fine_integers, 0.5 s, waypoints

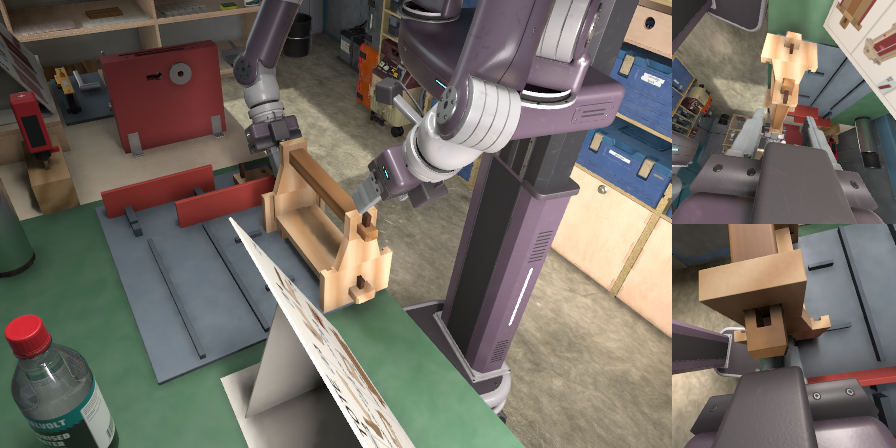R 415 7 86, -13 62 -78, 98 21 1, 6. L 349 297 250, 13 -57 -81, 98 22 1, 56. Camera 594 810 656, -26 -73 -63, -95 30 4
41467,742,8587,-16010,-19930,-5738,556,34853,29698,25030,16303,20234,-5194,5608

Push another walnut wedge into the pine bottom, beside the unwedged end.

41288,734,7541,-15984,-19926,-5739,9,34782,29657,25085,16302,20234,-5192,5608
